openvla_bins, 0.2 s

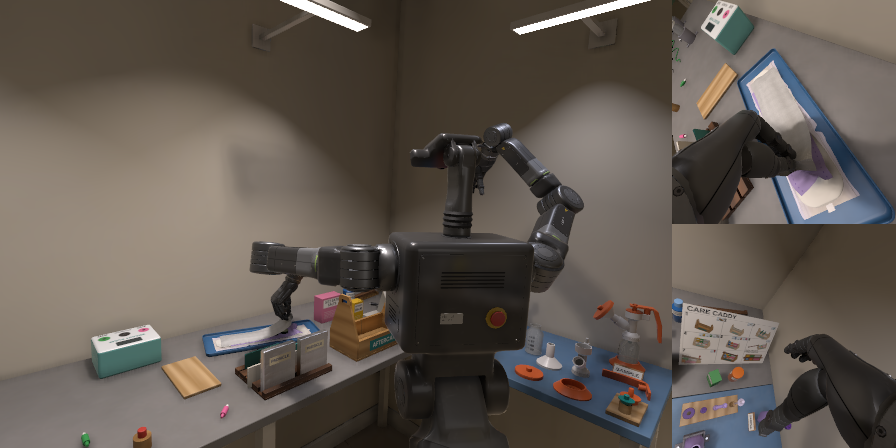R 512 -121 1350, -3 99 12, -13 -13 98, 96, tips 15 -12 123, 21 106 124, 4 106 125, -13 107 122, -28 104 102. L -189 346 1365, 21 95 23, 88 -29 38, 0, tips 14 -35 127, 23 -47 124, 7 -48 126, -10 -43 56, -22 -42 51. Base. Camera 597, 3 -99 -13

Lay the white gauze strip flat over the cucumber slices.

128 128 128 128 128 128 255 128 128 128 128 128 128 128 128 128 128 128 128 128 128 128 138 143 134 128 129 128 0 128 128 128 128 128 128 128 128 128 128 128 128 128 128 128 128 128 128
